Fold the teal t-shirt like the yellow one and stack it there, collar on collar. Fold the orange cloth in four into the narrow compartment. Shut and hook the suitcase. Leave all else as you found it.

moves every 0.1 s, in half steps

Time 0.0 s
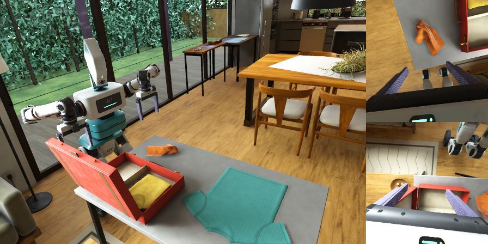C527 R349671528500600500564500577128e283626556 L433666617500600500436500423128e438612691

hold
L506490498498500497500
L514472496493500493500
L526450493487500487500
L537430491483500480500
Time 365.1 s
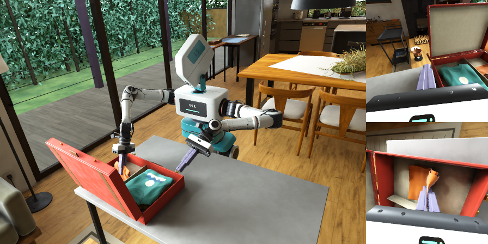C527 R395717534481592467555538574004e405630628 L481669472434546441430490571000e600640524

R503506505
hold
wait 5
R501502502
hold
hold
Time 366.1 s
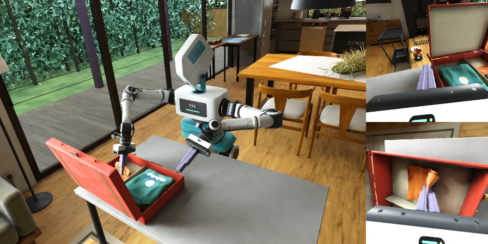C527 R396718535481593468556537574004e405630627 L481669472434546441430490571000e600640524

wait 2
R498500501500498500540
R498498501500498500540
R501496502503500498540
R504496502508500495540
R505494504512500493520
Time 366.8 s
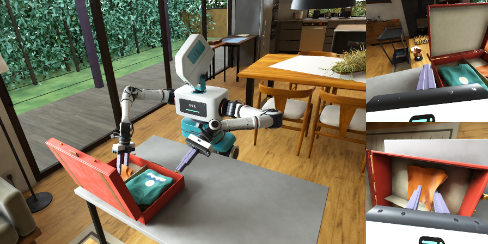C527 R396717535483594470556534576044e405630627 L481669472434546441430490571000e600640524

R507494512512500490500
R511494514512500490500
R512496516515500490500
R513496513514500491500
R511494514512500493500
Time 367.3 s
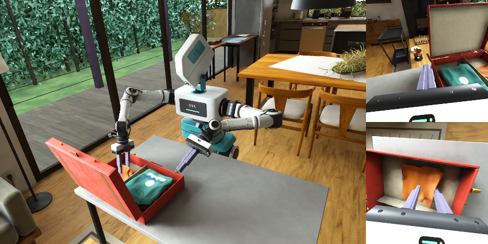C527 R399715539491598483558519579045e406632624 L481669472434546441430490571000e600640524

R510494515510500494500
R511494514507500493500
R511492514506500494500
R510490515
R509484514502500499500
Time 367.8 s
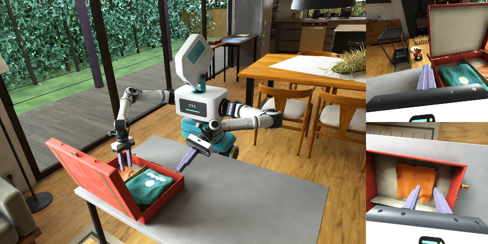C527 R402713543497599489559511580044e406631624 L481669472434546441430490571000e600640524

R505478508
R504468502498500501500
R500458500498500504500
R494452494496500505500
R492456491495500503500
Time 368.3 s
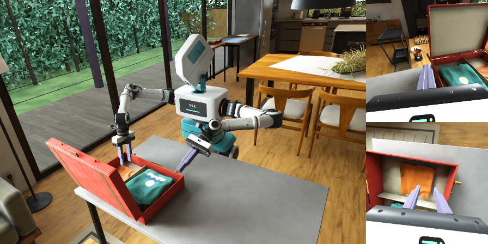C527 R402704544494599487559514580044e407626627 L481669472434546441430490571000e600640524

R495472492497500502500
hold
R500500500
hold
R498500501498500501460
